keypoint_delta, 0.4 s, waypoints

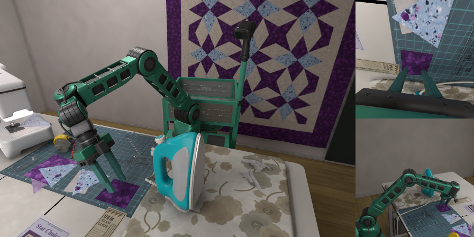R -215 533 566, 43 88 -19, 39 0 92, 50. Camera 575, 0 45 89, 100 1 0

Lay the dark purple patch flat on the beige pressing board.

R507525498496500499501499497
